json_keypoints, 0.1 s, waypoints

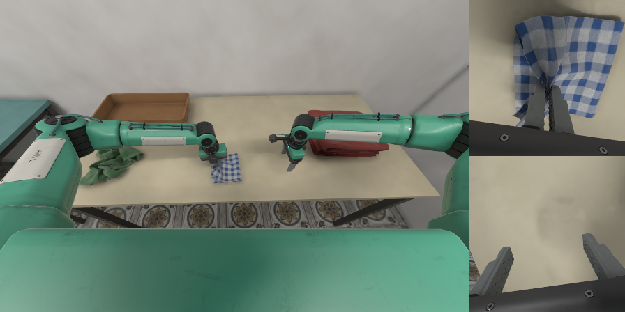R 518 -238 893, 0 0 -100, 100 9 0, 85. L 518 75 861, 1 -15 -99, 5 -99 15, 6. Base. Head 0 55. Camera 128 0 1486, 57 0 -82, 0 -100 0
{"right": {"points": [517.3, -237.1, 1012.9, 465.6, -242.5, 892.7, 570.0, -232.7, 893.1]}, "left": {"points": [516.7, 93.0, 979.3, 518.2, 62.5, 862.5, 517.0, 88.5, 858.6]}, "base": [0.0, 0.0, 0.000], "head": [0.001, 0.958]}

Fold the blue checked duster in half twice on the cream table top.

{"right": {"points": [517.4, -237.1, 1013.1, 465.7, -242.5, 892.9, 570.0, -232.9, 893.3]}, "left": {"points": [516.4, 106.0, 961.3, 517.9, 75.2, 844.7, 516.9, 98.5, 840.9]}, "base": [-0.4, 0.2, 0.000]}
